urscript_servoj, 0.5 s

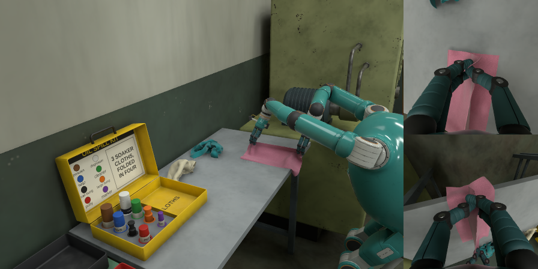R joints 119 64 -76 135 88 -72 15, 394 -48 917, 21 24 -95, 5 96 26, 0, tips 0 1 143, 12 -1 145, -12 5 147. L joints 130 10 -92 34 -93 87 -38, 665 -51 927, 32 24 -91, 4 -97 -24, 0, tips 0 -2 142, 12 -4 148, -12 -4 147. Torso joints 386. Base. Camera -3 1491 1643, 51 -78 -37, -85 -53 -6
servoj([2.0798, 1.1144, -1.3287, 2.3532, 1.5290, -1.2599, 0.2566]) # right
rq_move(255) # right
set_thumb([0.000, 0.001, 0.143]) # right
set_index([0.012, -0.001, 0.145]) # right
set_middle([-0.012, 0.005, 0.147]) # right
servoj([2.2678, 0.1700, -1.6027, 0.5988, -1.6150, 1.5232, -0.6646]) # left
rq_move(255) # left
set_thumb([0.000, -0.002, 0.142]) # left
set_index([0.012, -0.004, 0.148]) # left
set_middle([-0.012, -0.004, 0.147]) # left
set_torso([0.386])
set_base([0.000, 0.000, 0.0000])

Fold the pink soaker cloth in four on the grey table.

servoj([2.0611, 1.1387, -1.3390, 2.3639, 1.5193, -1.2378, 0.2357]) # right
set_thumb([0.000, 0.027, 0.124]) # right
set_index([0.012, -0.023, 0.132]) # right
set_middle([-0.012, -0.020, 0.131]) # right
servoj([2.2587, 0.1017, -1.6051, 0.4811, -1.6144, 1.5275, -0.7168]) # left
set_thumb([0.000, -0.027, 0.124]) # left
set_index([0.012, 0.025, 0.130]) # left
set_middle([-0.012, 0.023, 0.130]) # left
set_torso([0.385])
set_base([0.000, 0.000, 0.0001])
